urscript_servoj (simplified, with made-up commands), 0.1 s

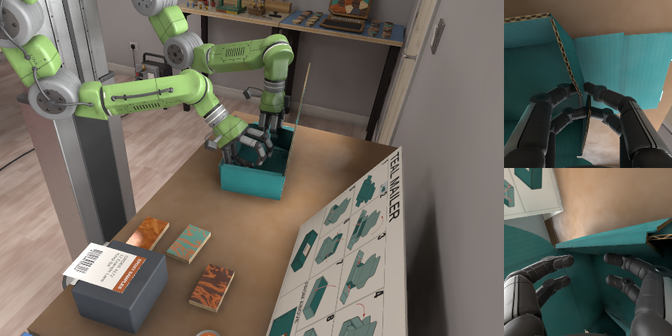R joints -31 -26 30 94 133 69 27, 506 -65 66, 73 -4 -68, -67 14 -73, 39, tips 18 -26 130, 18 30 133, -18 34 133, -18 -35 134. L joints -8 -3 26 84 132 132 49, 479 142 41, 4 -1 -100, 0 100 -1, 0, tips 19 -1 141, 18 -14 145, -18 -7 135, -18 7 135. Torso joints 821. Base. Camera 709 -793 593, -23 78 -58, 94 33 6
right: servoj([-0.5333, -0.4555, 0.5232, 1.6403, 2.3153, 1.2101, 0.4688])
right: rq_move(176)
right: set_thumb([0.018, -0.026, 0.130])
right: set_index([0.018, 0.030, 0.133])
right: set_middle([-0.018, 0.034, 0.133])
right: set_ring([-0.018, -0.035, 0.134])
left: servoj([-0.1356, -0.0462, 0.4464, 1.4659, 2.2963, 2.3110, 0.8632])
left: rq_move(255)
left: set_thumb([0.019, -0.001, 0.141])
left: set_index([0.018, -0.014, 0.145])
left: set_middle([-0.018, -0.007, 0.135])
left: set_ring([-0.018, 0.007, 0.135])
set_torso([0.821])
set_base([0.000, 0.000, 0.0000])

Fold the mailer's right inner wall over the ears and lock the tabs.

right: servoj([-0.5336, -0.4409, 0.4999, 1.6077, 2.3126, 1.1694, 0.4619])
right: rq_move(157)
right: set_thumb([0.018, -0.033, 0.133])
right: set_index([0.018, 0.031, 0.134])
left: servoj([-0.1361, -0.0403, 0.4409, 1.4575, 2.2977, 2.3049, 0.8660])
left: set_thumb([0.019, -0.014, 0.132])
left: set_index([0.018, 0.002, 0.138])
left: set_middle([-0.018, 0.004, 0.130])
left: set_ring([-0.018, -0.004, 0.130])
set_base([0.000, 0.000, -0.0001])
